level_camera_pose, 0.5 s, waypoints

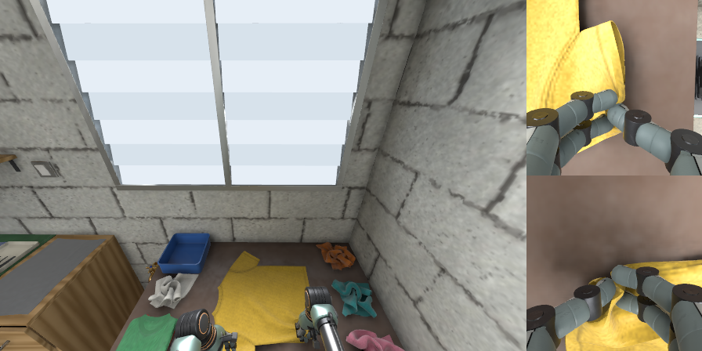R 169 864 308, -4 100 -5, -100 -4 0, 0, tips 0 -6 142, 12 6 144, -12 7 144. L -111 826 239, 37 93 0, 0 0 -100, 0, tips 0 3 141, 12 -6 145, -12 -7 145. Base. Head 0 28. Camera 880, 0 47 88, 100 0 0
R542716327496600495400496500000t500500500i500500500m500500500 L472707310537593500500500400000t500500500i500500500m500500500 B500500500 E500500

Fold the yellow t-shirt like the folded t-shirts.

R544710328497600494400497500000t500523485i500483491m500481491 L472698316t500479487i500520489m500520490 E500501
